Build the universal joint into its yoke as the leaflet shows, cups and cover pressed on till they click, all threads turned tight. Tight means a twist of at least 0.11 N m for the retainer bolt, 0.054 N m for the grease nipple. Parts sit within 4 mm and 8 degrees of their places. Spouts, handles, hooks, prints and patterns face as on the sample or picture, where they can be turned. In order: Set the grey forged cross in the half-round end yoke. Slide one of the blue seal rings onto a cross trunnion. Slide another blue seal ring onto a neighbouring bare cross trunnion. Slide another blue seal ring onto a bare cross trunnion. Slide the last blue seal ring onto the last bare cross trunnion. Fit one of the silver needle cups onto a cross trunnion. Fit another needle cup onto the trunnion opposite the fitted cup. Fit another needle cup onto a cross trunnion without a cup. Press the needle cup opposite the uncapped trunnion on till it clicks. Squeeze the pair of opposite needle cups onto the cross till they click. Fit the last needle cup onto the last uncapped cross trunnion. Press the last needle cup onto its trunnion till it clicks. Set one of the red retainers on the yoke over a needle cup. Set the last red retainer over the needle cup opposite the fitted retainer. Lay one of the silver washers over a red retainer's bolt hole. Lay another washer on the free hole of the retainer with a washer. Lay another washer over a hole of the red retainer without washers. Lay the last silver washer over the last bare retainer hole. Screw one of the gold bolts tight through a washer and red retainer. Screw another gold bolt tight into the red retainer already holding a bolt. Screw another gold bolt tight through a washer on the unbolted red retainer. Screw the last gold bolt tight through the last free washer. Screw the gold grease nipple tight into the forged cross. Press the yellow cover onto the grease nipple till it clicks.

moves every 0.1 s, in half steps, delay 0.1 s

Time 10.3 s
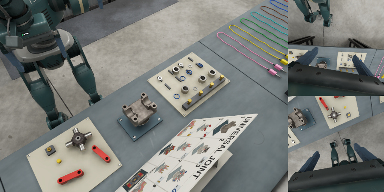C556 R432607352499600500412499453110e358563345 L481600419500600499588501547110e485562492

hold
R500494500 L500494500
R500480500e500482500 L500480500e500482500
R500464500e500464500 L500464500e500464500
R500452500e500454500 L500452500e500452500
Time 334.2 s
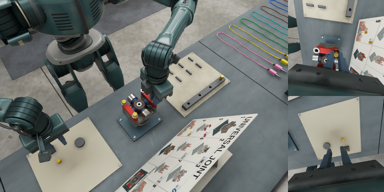C556 R437656307500600500422500437027e363590317 L515645342500600500554500416014e540595412

L500500500500548500500
L500500500500592500500
L500500500502616500500
L500500500502622500500
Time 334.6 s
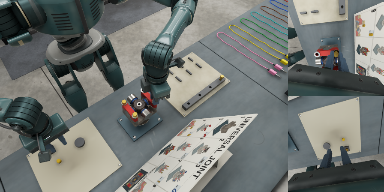C556 R437656307500600500422500437027e363590317 L515645342500600500514500401014e540596412

L500500500502622500500
L500500500502622502500
L500500500502622502500
L500500500502622500500
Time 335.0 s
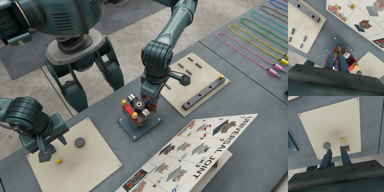C556 R437656307500600500422500437027e363590317 L515645342500600500433500426014e541596412

L500500500502622500500
L500500500502624500500
L500500498502624500500
L500500498502622500500
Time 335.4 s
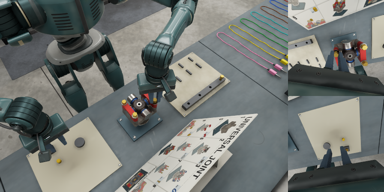C556 R437656307500600500422500437027e363590317 L515645342500600500400500504014e541596412

L500500500502622500500
L500500500502622502500
L500500500502622502500
L498500500502622500500
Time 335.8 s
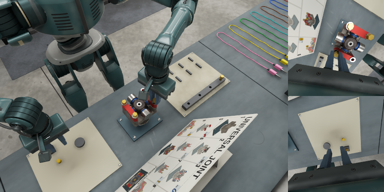C556 R437656307500600500422500437027e363590317 L515645342500600500438500579014e541596412

L498500500502624500500
L498500500504624500500
L498500500504622500500
L498500500502622500500
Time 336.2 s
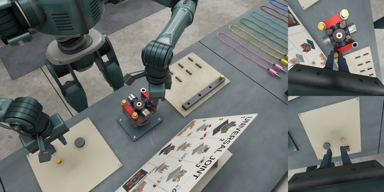C556 R437656307500600500422500437027e363590317 L515645342501600500521500598014e540596412

L498500500502622502500
L500500500504622502500
L500500500504622500500
L500500500502614500500
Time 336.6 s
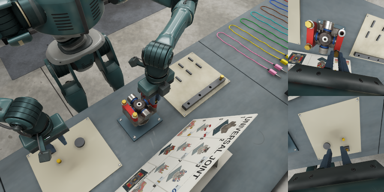C556 R437656307500600500422500437027e363590317 L515645342500600500588500547014e540596412

L500500500500576500500
hold
hold
hold
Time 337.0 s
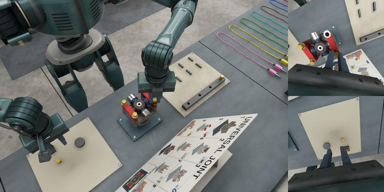C556 R437656307500600500422500437027e363590317 L515645342500600500600500505014e540596412

L500502502502500500510
L500502502502492500508
L500502502500452500500
L500502500498408500500
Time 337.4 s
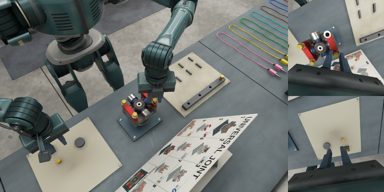C556 R437656307500600500422500437027e363590317 L515645342500600501598500518022e540597412

L500500500498382500500
L500500500498378500500
L500500500498378500500e502492502
L500500500498378500500
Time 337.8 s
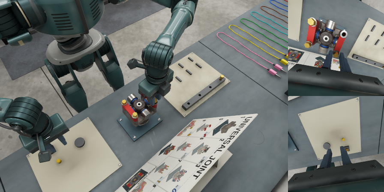C556 R437656307500600500422500437027e363589317 L515645342500600500552500585022e541596412

L500500500498376500500
L500502500500378500500
L500500500498378500500
L500500500498378498500
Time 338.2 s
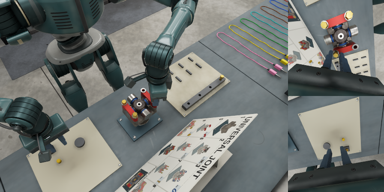C556 R437656307500600500422500437027e363589317 L515645342499600500468500595022e541596412

L500500500498378498500
L500500500498378500500
L500500500498378500500
L500500500498378500500
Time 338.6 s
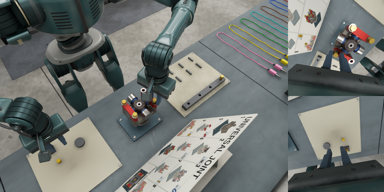C556 R437656307500600500422500437027e363589317 L515645342500600500407500536022e541596412

L500500500498376500500
L500500500498376500500
L502500500498378498500
L500500500498378498500
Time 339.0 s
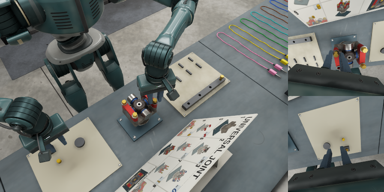C556 R437656307500600500422500437027e363589317 L515645342500600499413500452022e541596412

L500500500498378500500
L500500500498378500500
L500500500498378500500
L500500500498378500500e498494498
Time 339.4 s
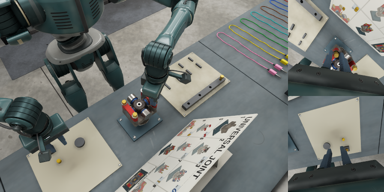C556 R437656307500600500422500437027e363589317 L515645342501600500481500402022e541597412

L500500500498378500500
L500500500500384500500
L500498500500426500500
L500500500500470500489
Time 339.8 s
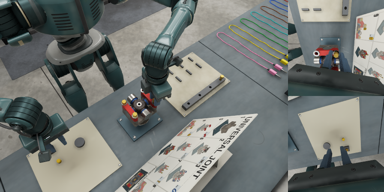C556 R437656307500600500422500437027e363590317 L515645342501600500552500415022e540596412

hold
hold
hold
L500500502500510500500
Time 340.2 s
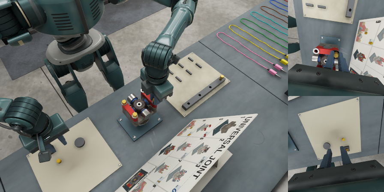C556 R437656307500600500422500437027e363590317 L515645342501600500555500416014e540596412

L500500502500550500497
L500500502502594500497
L500500500502616500497
L500500502502622500500
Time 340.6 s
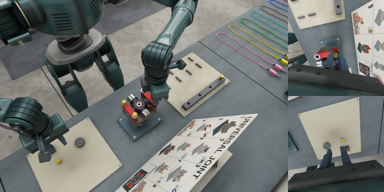C556 R437656307500600500422500437027e363590317 L515645342501600500503500400014e541596412

L500500502502624500500
L500500502504624500500
L500500502504622500500
L500500502504622500500
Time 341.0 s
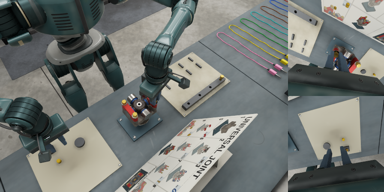C556 R437656306500600500422500437027e363590317 L515645342501600499425500434014e541596412

L500500502504622500500
L500500502504622500500
L500500502502622500500
L500500502502622502500
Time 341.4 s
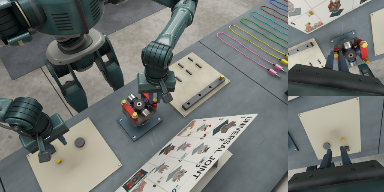C556 R437656307500600500422500437027e363590317 L515645342500600499401501514014e541596412

L500500502504622500500
L500500502504622500500
L500500502502624500500
L500500502502622502500
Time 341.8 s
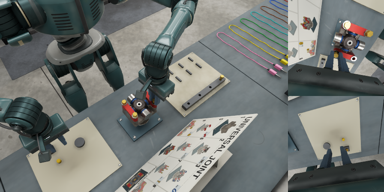C556 R437656307500600500422500437027e363590317 L515645342500600500447500585014e541596412

L500500502504622500500
L500500502504622500500
L502500502502622500500
L502500502502622502500
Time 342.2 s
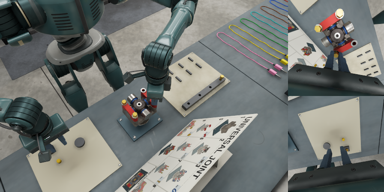C556 R437656307500600500422500437027e363590317 L515645342500600500531500595014e541597412

L502500502504622500500
L500500502504622500500
L500500502502624500500
L500500500502616500500
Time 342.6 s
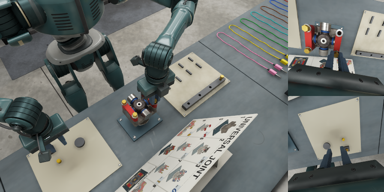C556 R437656306500600500422500437027e363590317 L515645342500600500593500537014e541597412

L500500500502574500500
hold
hold
L500500502500500500500
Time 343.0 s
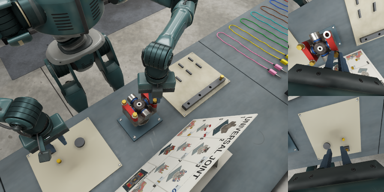C556 R437656307500600500422500437027e363590317 L515645342500600500600500505014e540597412

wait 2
L500500500500500500510
L500500500500492500508
L500500500500452500500
L500500500500408500500
